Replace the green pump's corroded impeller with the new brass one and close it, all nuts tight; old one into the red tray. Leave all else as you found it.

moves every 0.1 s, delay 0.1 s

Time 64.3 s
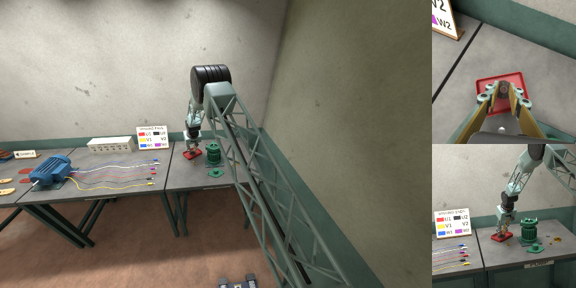C535 R450689489485591539593500537032e495530377

hold
R500492500
R500483500
R502468499
R504458499
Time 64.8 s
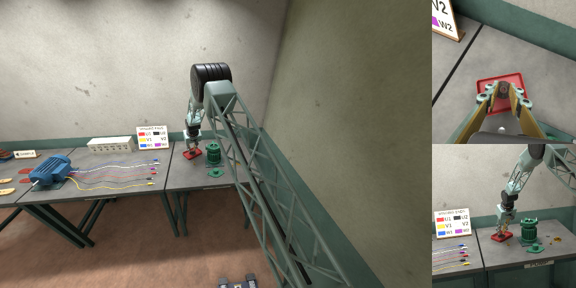C535 R450685489485591539593499537032e496528376

R507452498499501500500
R510453497
R514458496
R518460495
R521465494
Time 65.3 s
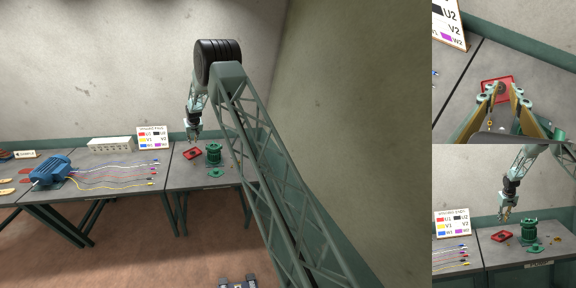C535 R455661487485591539593500536032e501512368

R524468493499501500500
R530471491
R534473490
R538478489
R540482488499501499500
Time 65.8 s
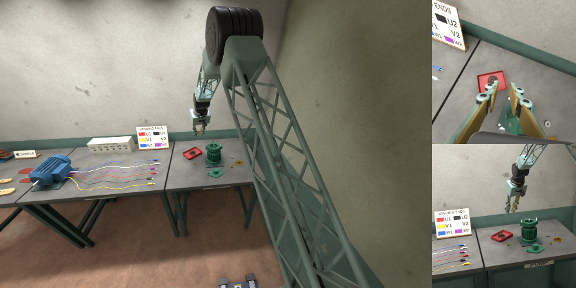C535 R469644483485591539594500535032e512497359

R544486487
R547489486
R550494485
R551497485498501500500
R551501485
